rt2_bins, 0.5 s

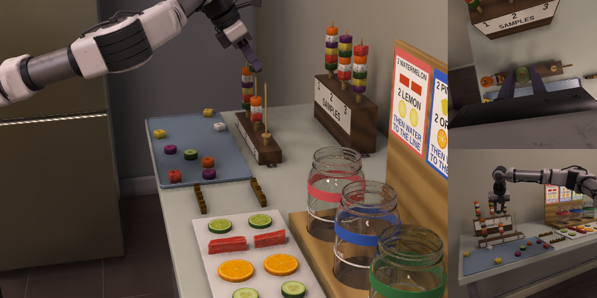R 823 299 209, 49 12 -87, 23 -97 0, 30. Base. Camera 839 -1265 643, -6 92 -39, 100 5 -4

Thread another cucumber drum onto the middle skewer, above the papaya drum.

0 128 128 90 128 128 128 195 128 128 128
